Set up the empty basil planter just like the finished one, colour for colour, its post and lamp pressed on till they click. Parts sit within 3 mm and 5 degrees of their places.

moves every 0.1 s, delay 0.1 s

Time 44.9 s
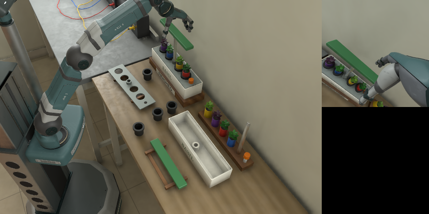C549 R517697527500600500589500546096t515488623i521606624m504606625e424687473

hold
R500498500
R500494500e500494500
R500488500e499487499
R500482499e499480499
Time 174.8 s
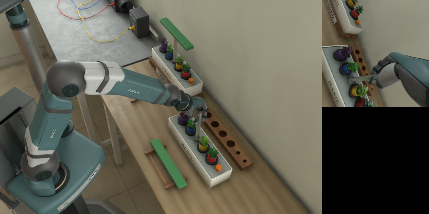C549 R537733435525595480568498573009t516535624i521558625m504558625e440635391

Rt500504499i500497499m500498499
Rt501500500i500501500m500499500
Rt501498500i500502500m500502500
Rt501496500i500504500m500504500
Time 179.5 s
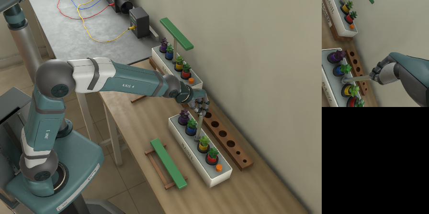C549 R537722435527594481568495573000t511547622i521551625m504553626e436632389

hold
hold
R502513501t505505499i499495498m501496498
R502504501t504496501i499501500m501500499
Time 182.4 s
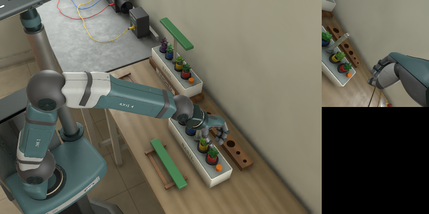C549 R547714388517595473587498548014t515532624i521561625m504561626e432631375

B500500438
B500500449
B500500461
B500500476
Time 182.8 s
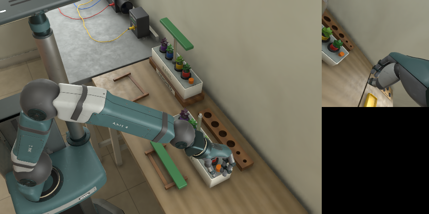C549 R545714363513595471594498533014t515532624i521561625m504561626e430631369

R500500501 B499500491
R500500502 B491500500
B478500502
B464500501
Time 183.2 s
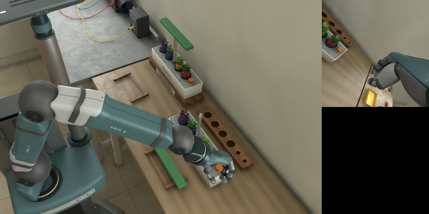C549 R544714365512595471594498533014t515532624i521561625m504561626e428631372

B453500500
B445500500
B439500500
B436500499
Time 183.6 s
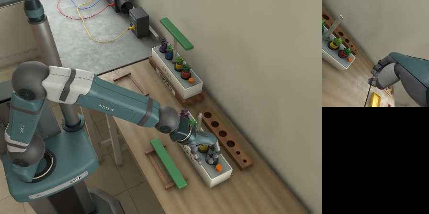C549 R533714385512595471594498533014t515532624i521561625m504561626e418631392

B437500499
B441500499
B448500500
B459500500
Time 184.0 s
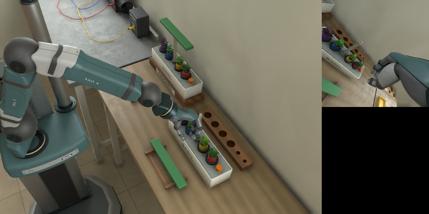C549 R520714409513595471595498533014t515532624i521561625m504561626e406631414

B472500500
B485500500
hold
hold
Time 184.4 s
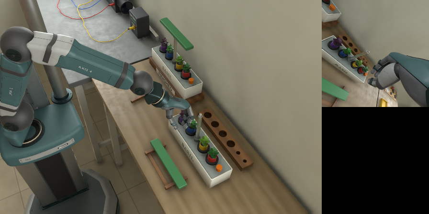C549 R518714414512595471595498533014t515532624i521561625m504561626e403631421

hold
hold
R499501501t500499500i500501500m500501500
R495508500499499500500t500498500i500502500m500502500
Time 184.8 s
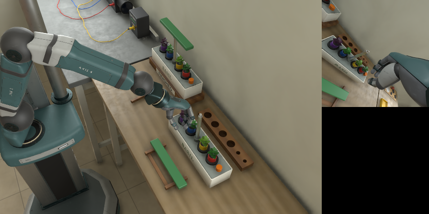C549 R517714414513595471594498533015t515532624i521562625m504562626e403631421

R490516500t500496500i500504500m500505500
R487521501499498499500
R488523501498498499500t500495500i500505500m500505500
R490524501498498500500
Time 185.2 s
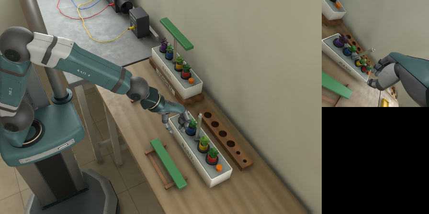C549 R513722414514594469594497535023t515528624i521566625m504566626e402631421

R491526501498498500500t500495500i500505500m500504500
R492526501498498500500m500503500
R493526500498498500500t500495500i500505500m500505500
R495526500498498500500
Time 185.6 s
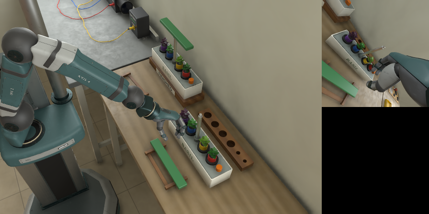C549 R509734414515593467592499538035t515522624i522572625m504572626e405632421

R496527501498498499500t500495500i500504500m500505500
R497527501498498499500
R496528500498498500500t500495500i500505500m500505500
R498527500498498500500
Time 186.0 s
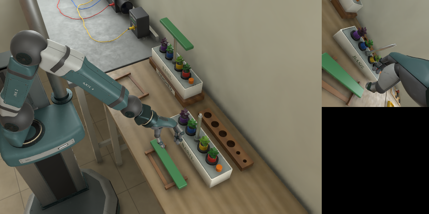C549 R508744414517592465591499541043t515518624i522575625m504576626e410635421

R498528501498498499500t500495500i500505500m500504500
R499528501498498499500
R499527500498498500500t500495500i500504500m500504500
R500524500498498500500
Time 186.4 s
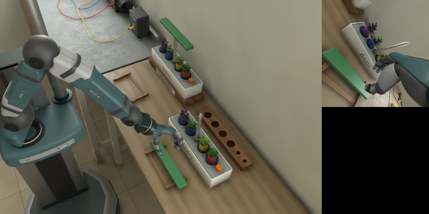C549 R508756415518591463590500544052t515513624i522581625m504580626e418639421

R500519500
R500512500
R499505500
R500501500
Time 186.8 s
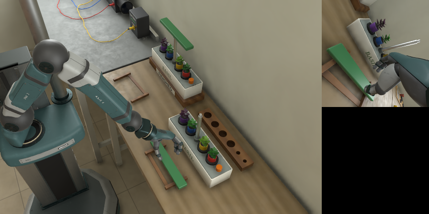C549 R508762414519591462589500545056t515511624i522582625m504582626e422641420

hold
R500500500
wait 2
R499510501500499500500t501501500
R498519502t501502500m500499500
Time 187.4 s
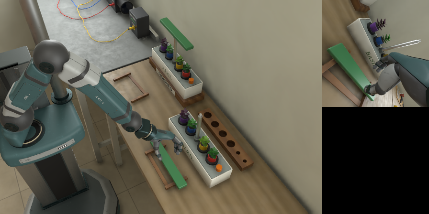C549 R508763415519591462589500545056t515511624i522582625m504582626e423642420

R499525501t501509500i499495500m500497500
R499525500t500504500i500496500m500496500
R499522500t500511499i499493499m500496499
R500517500t500499500i500499500m500498500
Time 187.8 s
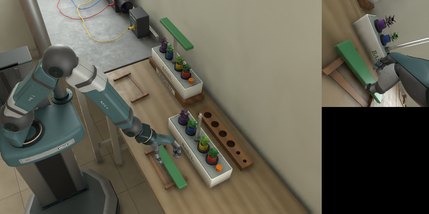C549 R507773415519591462589500545045t515518624i521578625m504579625e429648420

R500509500
Rt500495500
hold
Rt500504500i500495500m500494500
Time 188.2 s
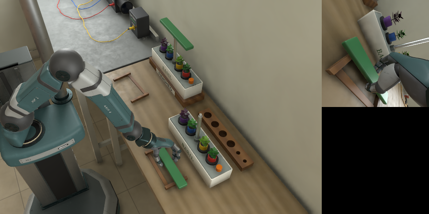C549 R507776415519591462589500545048t515516624i521578625m504578626e431649420

hold
Ri500495500m500494500
Rt500504500i500495500m500494500
R500500500t500499500i500495500m500499499
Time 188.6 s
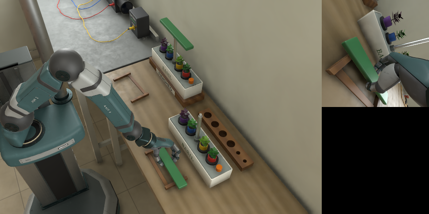C549 R508776415519591462589500545039t516519624i521573625m504573626e431649420

Rt500501500i500499500m500499499
Rt501515497i500492498m500495498
Rt502531492i499483495m501489497
Rt503539486i499476492m501486495
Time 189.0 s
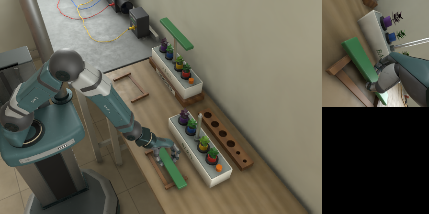C549 R508776415519591462589500545035t516521624i521570625m504571625e431649420

hold
Rt504538486i500475491m500485495
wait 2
R500492500
R500484500
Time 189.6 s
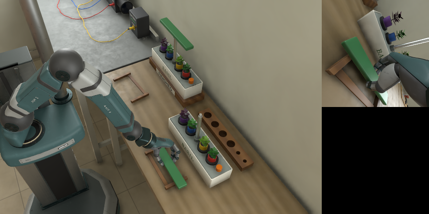C549 R508775415519591462589500545034t516521624i522570625m504570625e430648420

R504477497500500500500
R509472494500501500500
R516471490500502500500
R519473487500502500500
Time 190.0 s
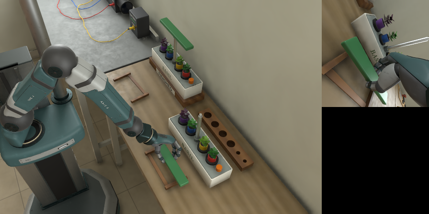C549 R510765413519591462590500544034t516521624i522570625m504570625e425644420

R518479488500502500500
R513486490500502500500
R508492494
R504496497
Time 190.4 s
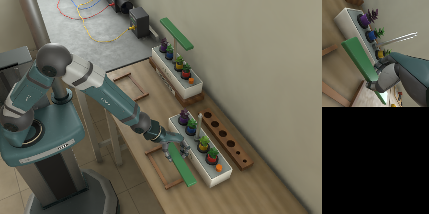C549 R517758409518591462591500542034t516521624i522570625m504570625e424643418

R501498499
hold
hold
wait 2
B496500500
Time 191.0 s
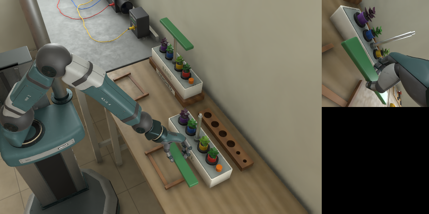C549 R517757408518591461591500542034t516521624i522570625m504570625e424643418

B484500500
B467500500
B454500500
B449500500
